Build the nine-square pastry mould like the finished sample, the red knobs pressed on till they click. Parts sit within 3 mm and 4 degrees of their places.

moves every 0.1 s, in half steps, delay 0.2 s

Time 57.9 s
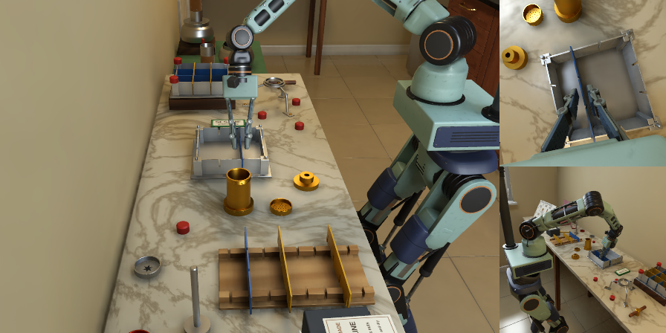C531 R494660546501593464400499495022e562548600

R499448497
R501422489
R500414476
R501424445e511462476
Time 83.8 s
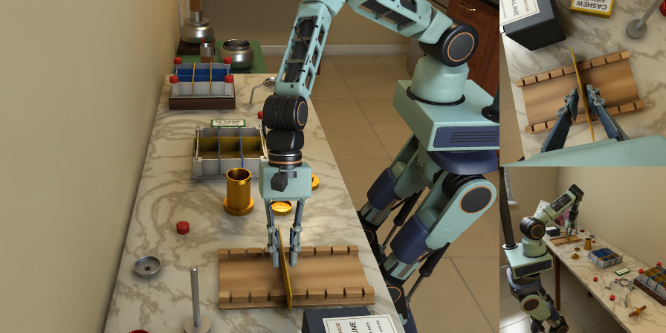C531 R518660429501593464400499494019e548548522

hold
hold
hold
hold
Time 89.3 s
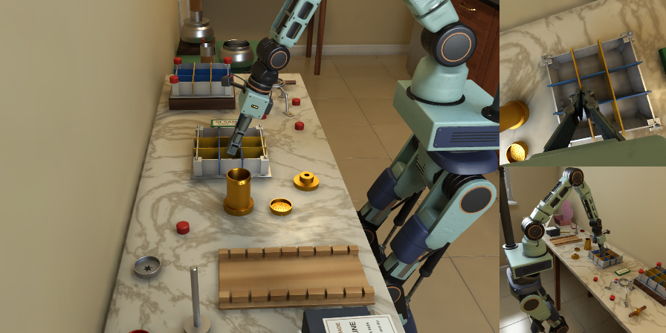C531 R489660537464593497494501600002e563522546

hold
hold
hold
hold
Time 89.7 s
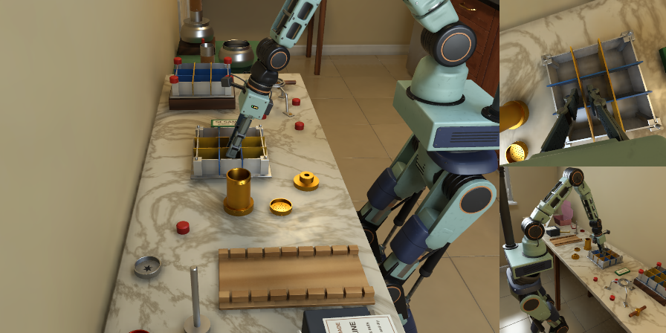C531 R489660537464593497494501600022e563522546

hold
hold
R500476500
R501450503500502500503
R508432521500508500500
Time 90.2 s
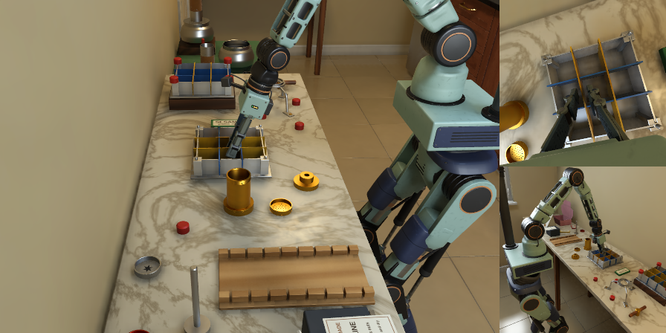C531 R489660537464593497494501600022e564521547

R515432544500516500505
R522454570500526500500
R530482591500534500504
R535498600501538498500
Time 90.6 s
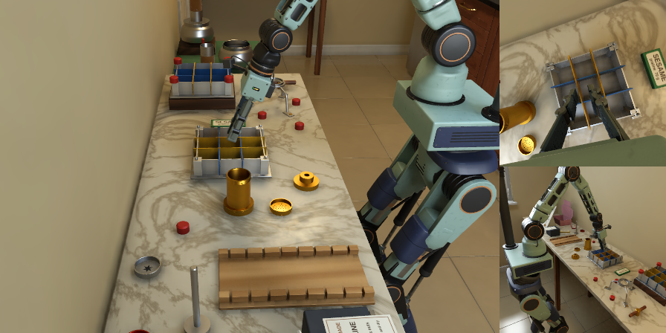C531 R491646543463593500502501600029e574513550

R535500605501538498504
R532500601500538500500
R534500602500538500504
R536502603501538498500
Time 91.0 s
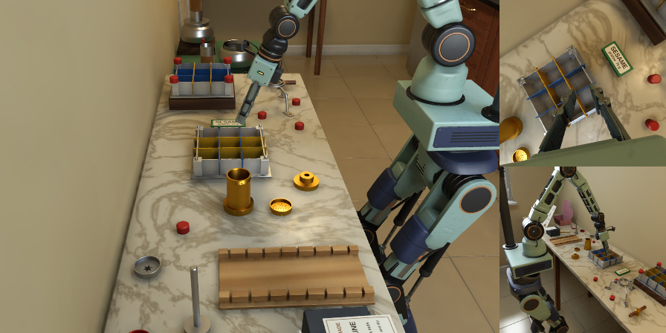C531 R498645565465593510529501596037e578511553

R535500605501538498504e501500521
R534500602501538498500e501502522
R533502599501536498503e495504520
R532516597503536499500e484512519
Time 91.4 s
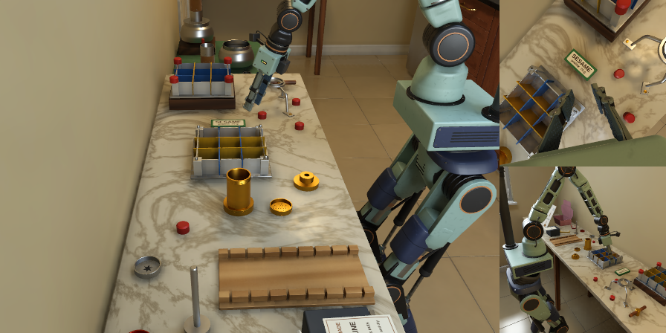C531 R505645587470593519555501584046e579510557

R528530586502532501500e473520520
R519544562500524500500
R510548531500512500500
R502538510
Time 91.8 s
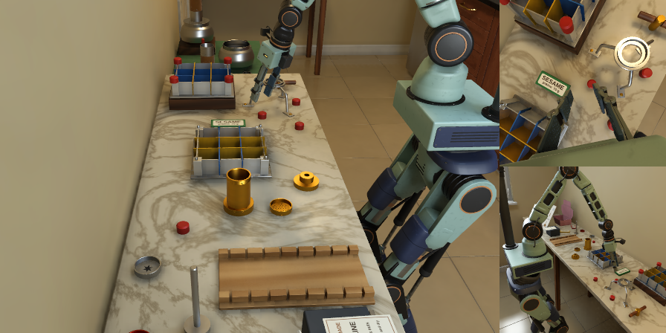C531 R512650607476593526574501567049e573514563

R501522503
R500508500
hold
hold
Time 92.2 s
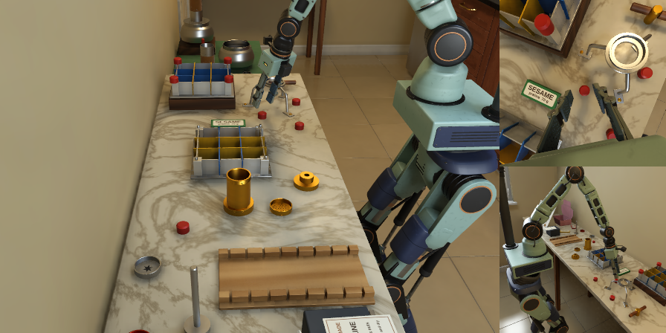C531 R512656610477594527576501565049e570517564

hold
hold
R500518500
R499538502
R499544502
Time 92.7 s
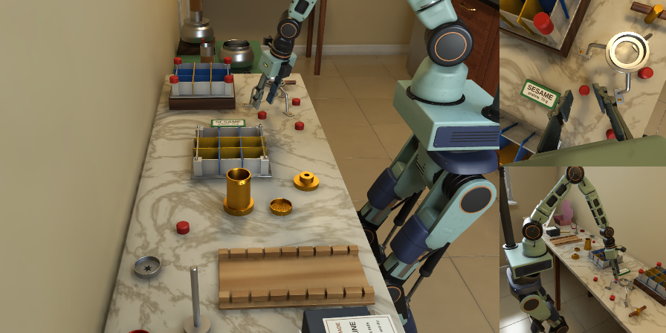C531 R512657609476593527576501565049e568518563

R499538502
R500524500
R500514500
R500506500
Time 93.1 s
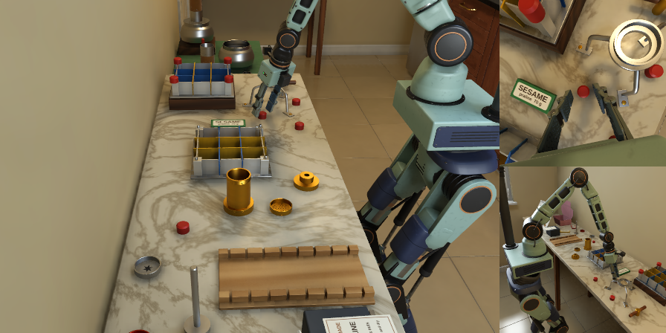C531 R512665610477594527576500565049e564523564

hold
hold
R500500500500502500460
R500500500500502500460
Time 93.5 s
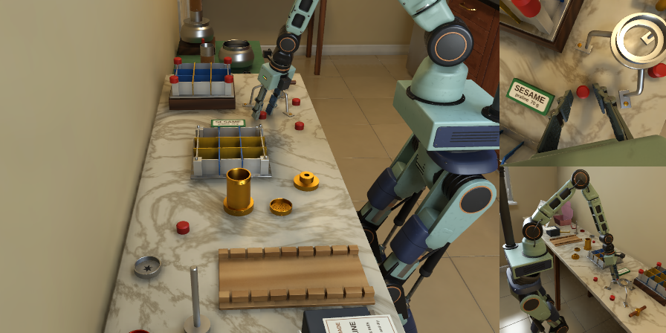C531 R512667610477593527576501565049e562524564

R500500500500500500460
R500500500500500500460
R500500500500500500470
hold
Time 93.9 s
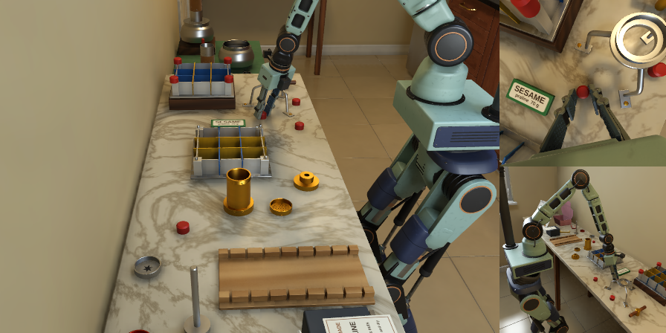C531 R512667610477593527576500565028e562524564

hold
hold
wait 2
R500476500
R500448500
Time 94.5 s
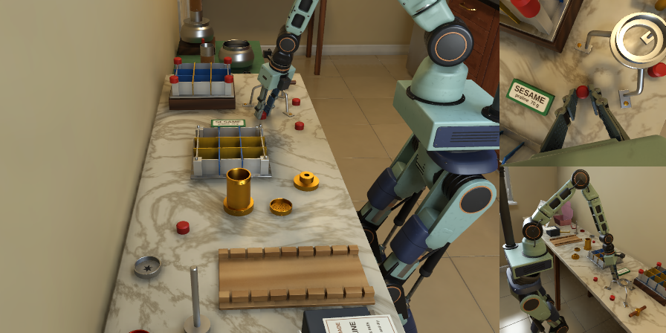C531 R512667610477593527576500565027e562524564

R498420495500498500500
R488410488501494498500
R464424468501482498500
R438446444500472500500
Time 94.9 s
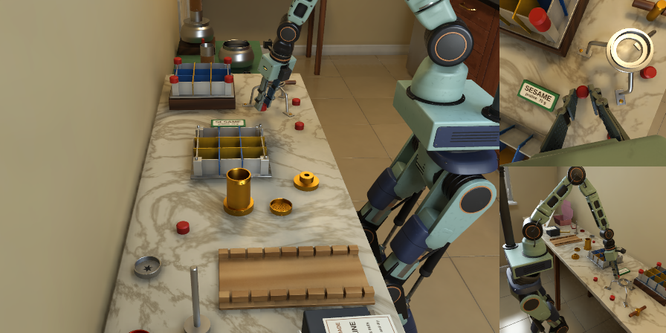C531 R512657609476593527576501565027e569518563

R424474431500466500500
R419492427500462500500
R418500426499460502500
R419500427499462502500
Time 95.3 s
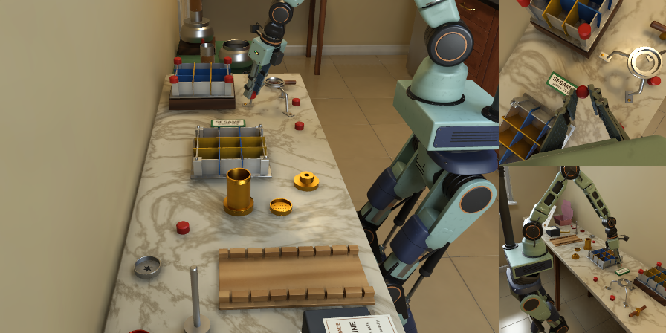C531 R499644597472593522560500580027e573514560

R421500428499462502500
R421502428499462502500
R421502428497462501500
R422502430497464501500
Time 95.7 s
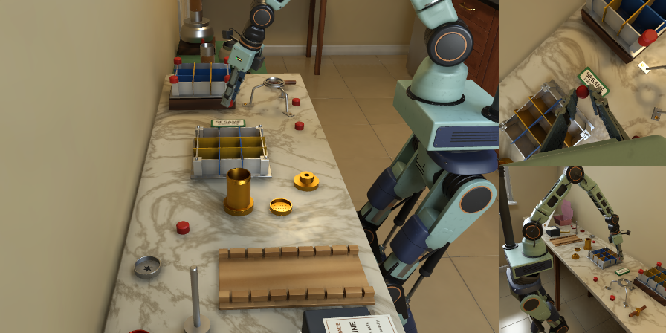C531 R481644581467593513535500594027e567519562

R438510444499472502500
R455516459499478502500e474530514
R476516476498488504500e485520513
R491512491499496502500
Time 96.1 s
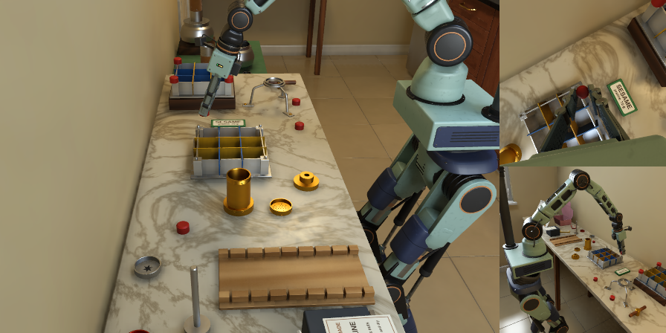C531 R467646567465593504512500599027e560526564

hold
R500502500
hold
hold
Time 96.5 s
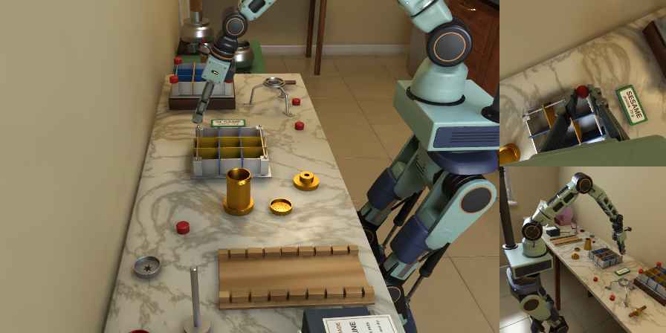C531 R465648565464593502508501600027e559528565

hold
R501508503
R500518504
R498522504
R499520502
R502520501
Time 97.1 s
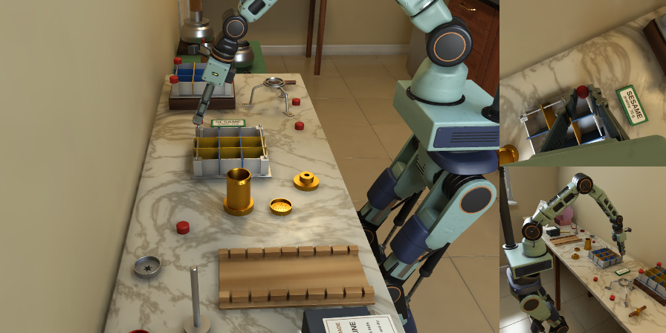C531 R465651566464593502508501600027e558529565

R504522500
R504524500
R509532500
R511542501
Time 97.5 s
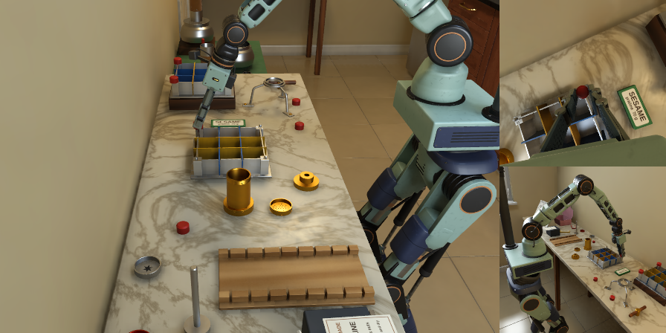C531 R465653566462593502508501600027e557530565

R512548499
R511548501
R511548501
hold
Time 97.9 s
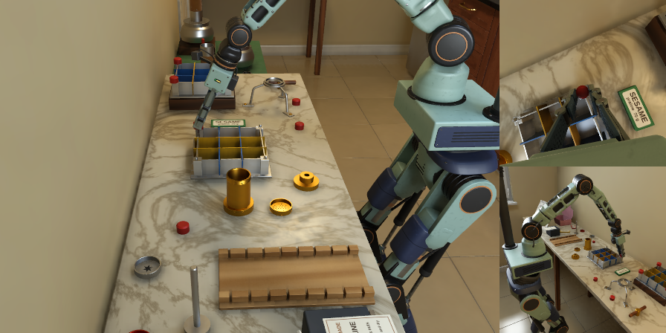C531 R465654566460591503508501600027e557530564

hold
R508532502
R504518502
R499506502
R497496501
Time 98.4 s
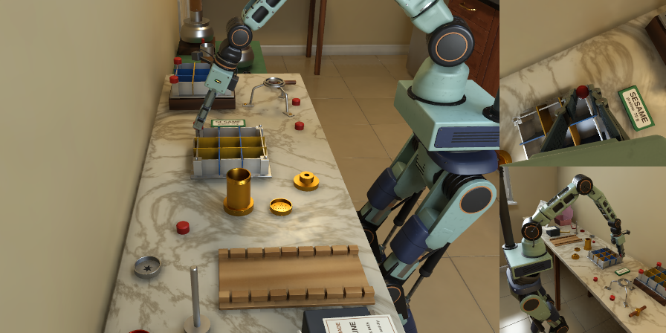C531 R465654566460592503508501600027e557530564

R497494501
hold
hold
R499492502500500500522
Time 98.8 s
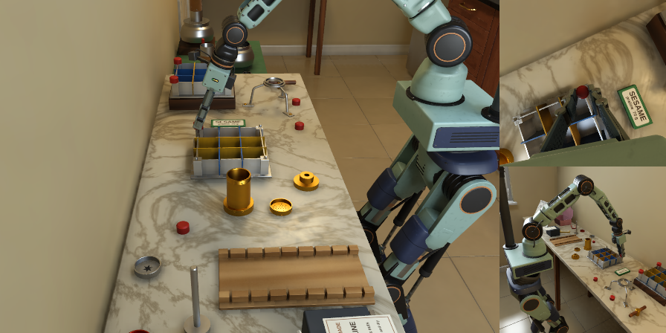C531 R465654566464593502508501600027e557530565

hold
hold
hold
hold
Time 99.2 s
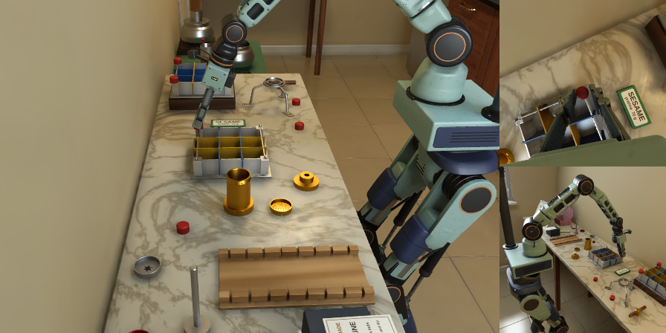C531 R465652566464593503508501600045e557530565

hold
R500502500
hold
hold
hold
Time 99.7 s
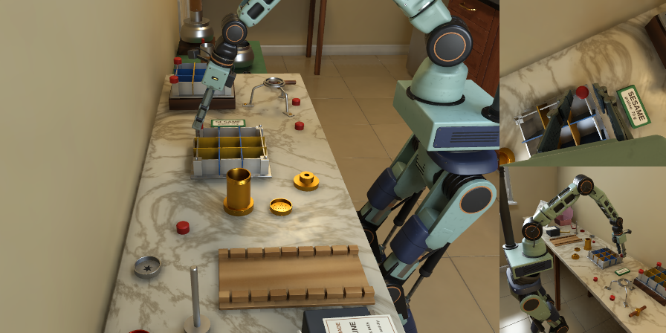C531 R465653566464593502508501600050e557530565

R500478500
R505456504
R526448521
R548454543
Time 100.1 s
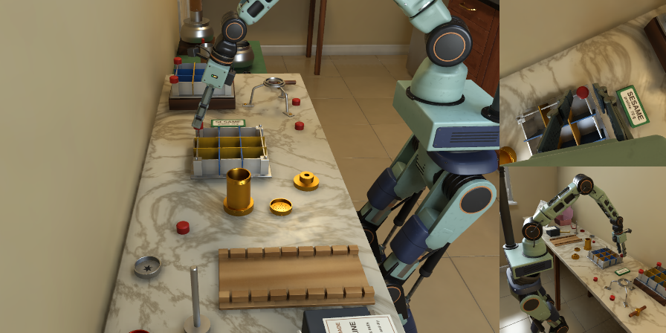C531 R465648566464593502508501600050e559528565

R563472558
R574490568
R578502570499500497500
R578502570
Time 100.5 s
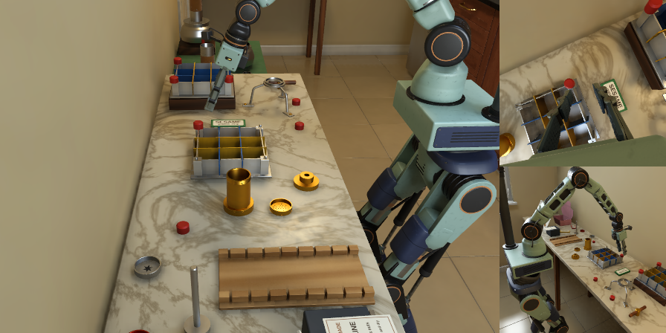C531 R478642578464593503508500600050e570519571

R578502570
R578500570499500497500
R578500570
R578502570499500497500
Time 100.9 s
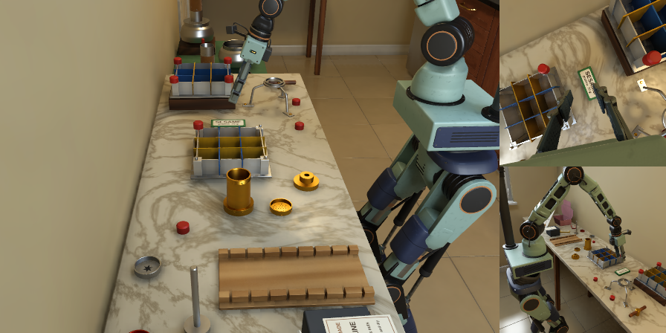C531 R494642593464593503508501600050e581515580

R576502569
R578502570500500496500e556494540
R579500568
R578500570
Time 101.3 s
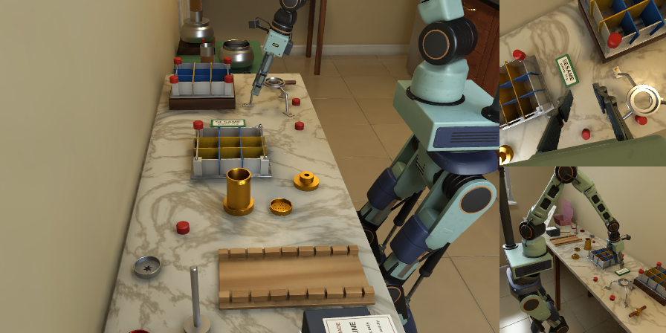C531 R511642608466594502508501600050e593513588

R578500570
R576502569
R577506567499500497500
R573512565
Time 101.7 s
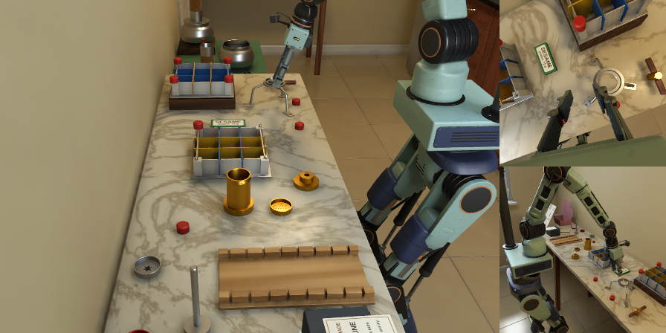C531 R526642622466594503508500600050e603512593

R564532561501500498500
R552556549
R533562529
R516554514
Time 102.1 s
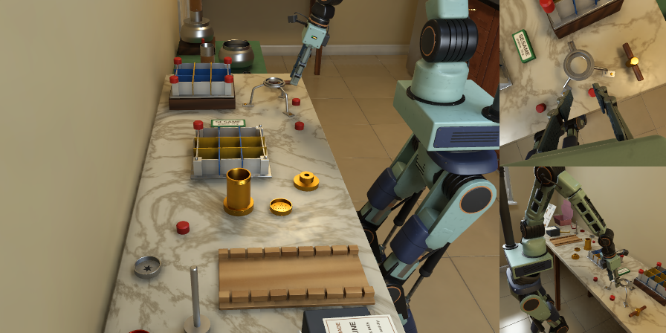C531 R541648636467595502508500600050e614517603

R505532504
R500518500
hold
R500502500
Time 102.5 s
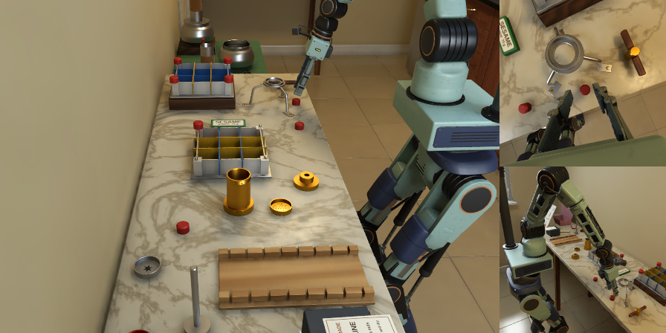C531 R543657638467595503508500600050e613521608

hold
hold
hold
R498518504
R497534507
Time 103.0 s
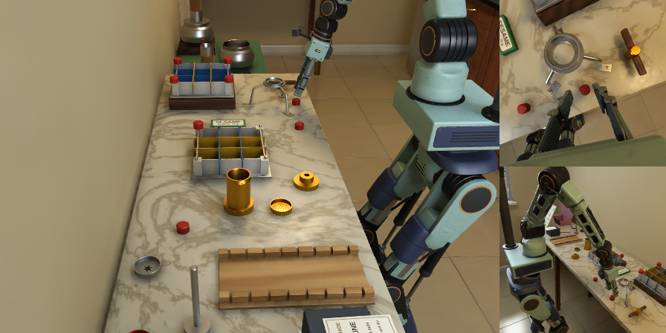C531 R544657638468595503508500600050e612521608

R497540505
R501534503
R500524500
R499512502
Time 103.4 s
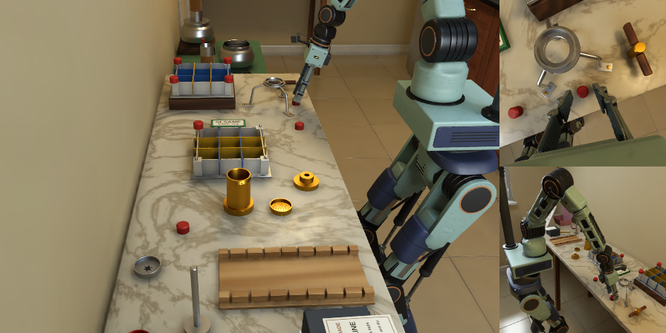C531 R543665639468595503508500600050e610526613

R500506500
hold
hold
R500500500500500500460
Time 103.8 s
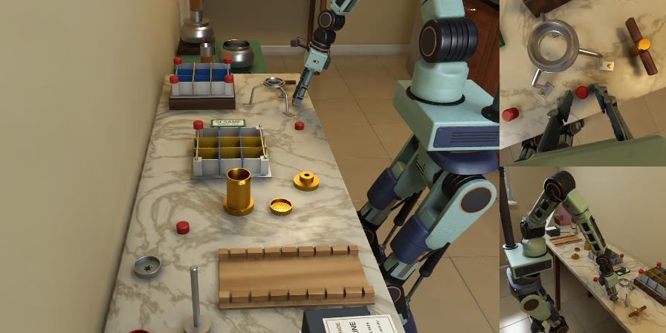C531 R543666639468595503508500600050e609527614

R500500500500500500460
R500500500500500500460
R500498500500500500464
hold
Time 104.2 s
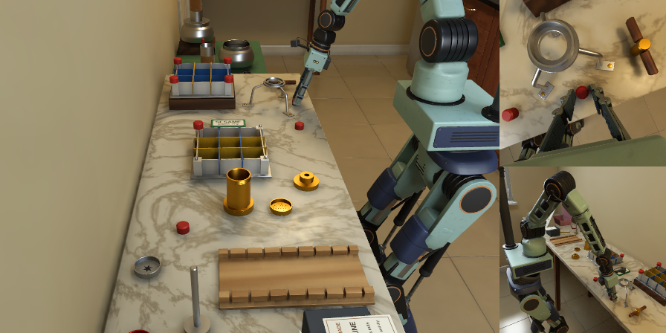C531 R543666639468595503508500600030e609527614

hold
hold
hold
R500478500
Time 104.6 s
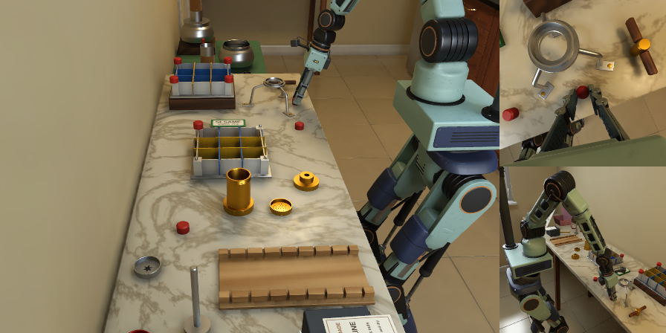C531 R543666639468595503508500600028e609527613

R501454498
R500426496
R494414489
R484418468
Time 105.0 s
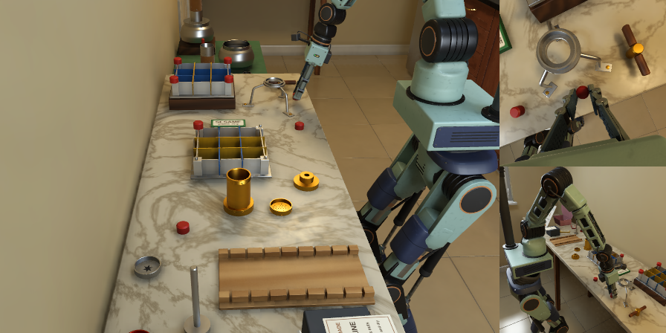C531 R543659639468595503509500600028e611524611

R472434443498502499500
R463458423498504499500
R457476413500504500500
R455490408499504502500
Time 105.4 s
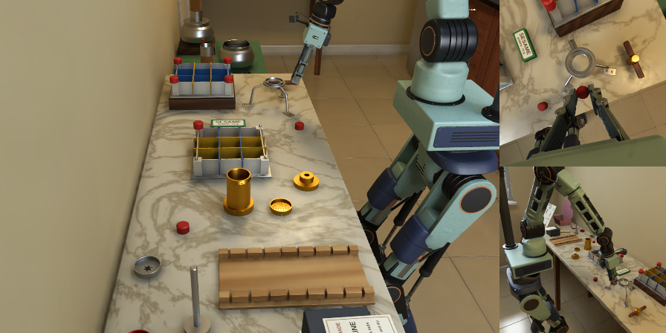C531 R538642628468595503510500599028e612511595

R454496405499506502500
R454500405499506502500
R457500409500504500500
R457500409500504500500
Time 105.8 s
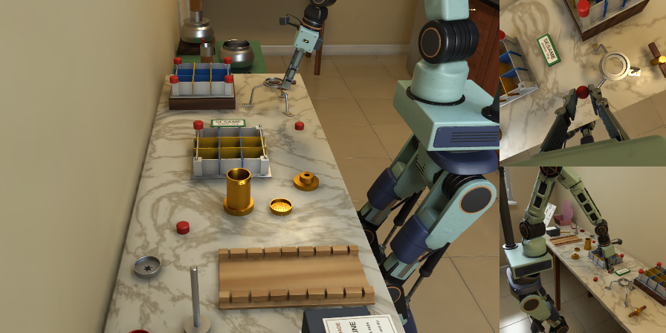C531 R529641610467594504514500599028e606508586

R453500407500504500500
R453500407499506502500
R455500408
R457506409499504502500
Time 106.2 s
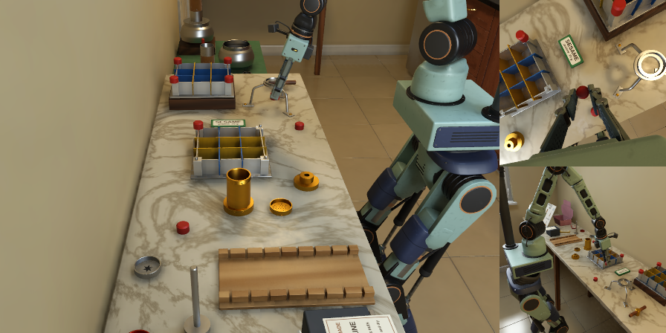C531 R520641590468594505517500599028e597506574

R458516416500504500500
R471528440500504500500
R483534466
R494530484
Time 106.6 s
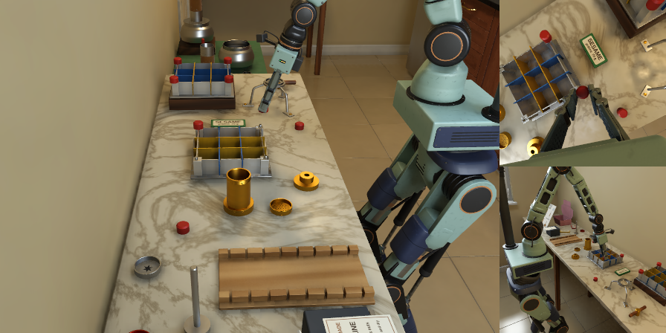C531 R511644571468594507521500598028e585507560

R497518496
hold
R500502500
hold
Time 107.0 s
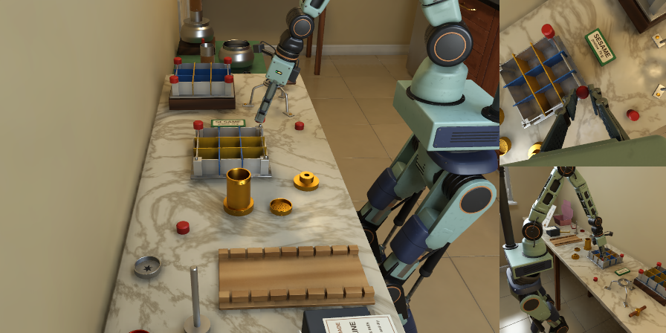C531 R510649569467594506521501598028e581509559

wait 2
R501508498
R500516496
R500520496
R501518498
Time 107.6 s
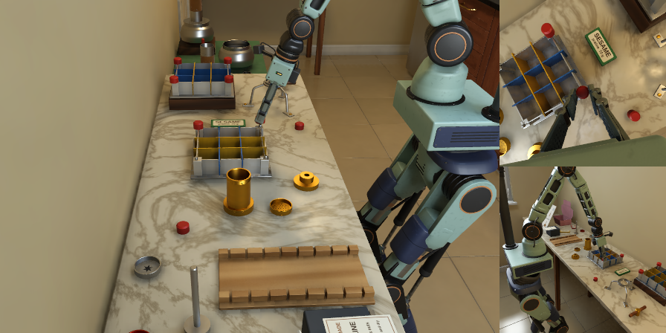C531 R510651568467594506521501598028e580510558

R504520500
R506522501
R507526499
R510532498
